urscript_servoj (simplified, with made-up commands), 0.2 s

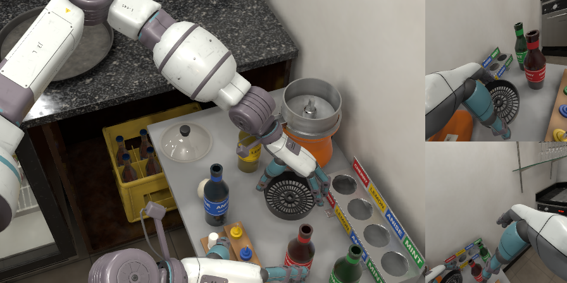R joints 104 33 -49 140 35 -110 120, 631 -10 416, 49 56 -66, 82 -56 13, 119, tips 21 -14 152, 30 130 154, 6 130 155. L joints -27 121 39 104 90 -27 27, 768 318 116, -3 -12 -99, -95 32 -1, 119, tips 21 16 151, 30 -132 153, 6 -128 155. Torso joints 379. Camera 521 -435 1264, 5 63 -78, 100 -7 0
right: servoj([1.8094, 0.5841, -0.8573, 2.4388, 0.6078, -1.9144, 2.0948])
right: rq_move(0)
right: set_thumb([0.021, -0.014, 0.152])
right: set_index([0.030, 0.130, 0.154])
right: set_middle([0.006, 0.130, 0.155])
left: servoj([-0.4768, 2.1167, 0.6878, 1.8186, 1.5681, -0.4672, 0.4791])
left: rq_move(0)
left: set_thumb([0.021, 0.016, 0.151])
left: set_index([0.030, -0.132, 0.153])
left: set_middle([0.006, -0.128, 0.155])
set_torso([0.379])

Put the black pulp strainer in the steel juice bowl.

right: servoj([1.8101, 0.5835, -0.8579, 2.4389, 0.6075, -1.9159, 2.0951])
left: servoj([-0.4323, 2.0871, 0.7470, 1.7738, 1.7730, -0.5664, 0.2376])
left: rq_move(17)
left: set_thumb([0.021, -0.004, 0.155])
left: set_index([0.029, -0.119, 0.157])
left: set_middle([0.006, -0.123, 0.155])
